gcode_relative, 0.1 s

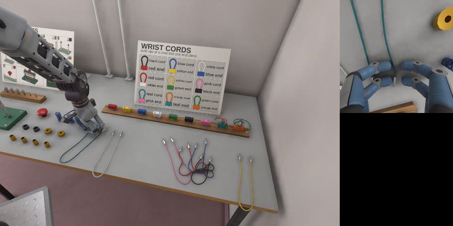R 606 391 -2, 4 2 -100, -47 88 0, 18, tips 18 -17 130, 18 17 130, -18 17 130, -18 -17 130. Camera 601 -259 622, 38 63 -67, 87 -49 3

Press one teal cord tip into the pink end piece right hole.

G91 G1 X0.4 Y0.3 Z-1.9 A0.0 B0.0 C0.0 S18.6
